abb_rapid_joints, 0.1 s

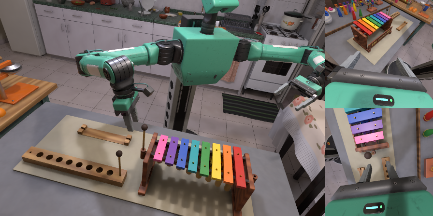R joints 83 77 -61 97 -80 101 -39, 534 -500 324, 11 20 -97, 87 -49 0, 44. L joints 100 64 -89 110 136 -58 -49, 544 186 359, 6 -81 -59, -100 -7 0, 110. Torso joints 618. Base. Camera 1070 -603 811, -75 29 -60, 29 95 10
T_ROB_R: MoveAbsJ [82.6,77.3,-61.5,97.0,-80.4,101.2,-38.6], vmax, fine, tool0;
T_ROB_R: g_MoveTo 43.6;
T_ROB_L: MoveAbsJ [100.0,64.5,-89.5,109.5,135.7,-57.6,-49.5], vmax, fine, tool0;
T_ROB_L: g_MoveTo 110.0;
Set_torso [618.0];
Set_base [0.0,0.0,0.0];

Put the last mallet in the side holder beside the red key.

T_ROB_R: MoveAbsJ [83.3,77.8,-65.2,92.6,-82.5,100.2,-44.1], vmax, fine, tool0;
T_ROB_R: g_MoveTo 44.1;
T_ROB_L: MoveAbsJ [99.9,64.5,-88.9,109.4,135.6,-57.9,-49.2], vmax, fine, tool0;
Set_torso [614.6];
Set_base [0.0,0.1,0.0];
